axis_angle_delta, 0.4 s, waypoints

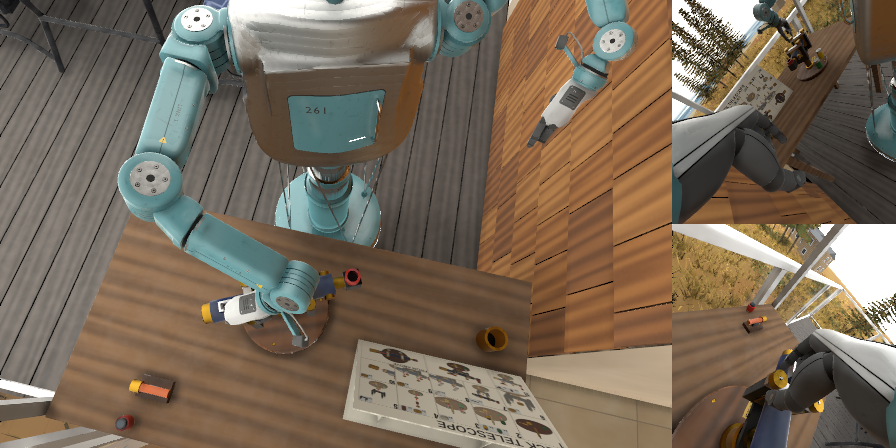R 516 -214 232, 0 0 -100, 0 -100 0, 23, tips 15 21 124, 15 73 126, 6 43 72. L 171 460 305, 0 0 -100, -77 64 0, 33, tips 15 -14 124, 15 -80 125, 6 -44 74. Base. Camera 645 -72 1122, -34 6 -94, 10 99 2

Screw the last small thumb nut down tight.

right position: 0.0 -0.1 0.0; rotation: -0.01 0.01 1.00 36.2; gripper: 2.3; thumb: 0.0 0.0 0.0; index: 0.0 0.0 0.0; middle: 0.0 0.0 0.3
left position: 0.0 0.0 0.0; gripper: 3.3; thumb: 0.0 0.0 0.0; index: 0.0 0.0 0.0; middle: 0.0 0.0 0.0
